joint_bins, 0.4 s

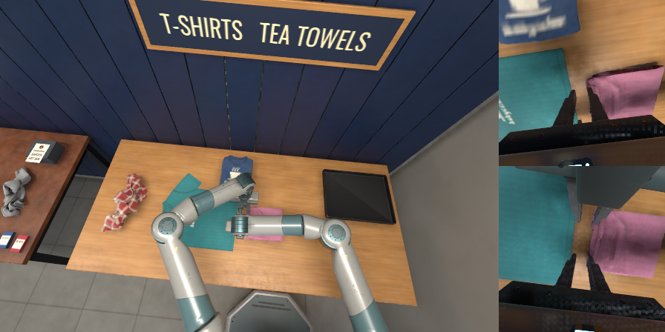R joints 95 -15 -97 81 -92 84 -84, 519 238 844, 14 0 -99, 1 -100 0, 28. L joints 101 38 -107 92 -75 84 52, 620 240 845, -14 -1 -99, 2 -100 0, 29. Torso joints 592. Base. Camera 277 214 1970, 47 2 -88, 11 -99 4

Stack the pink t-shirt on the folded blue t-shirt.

131 128 130 129 130 130 128 56 130 127 130 127 130 131 128 57 128 128 128 128
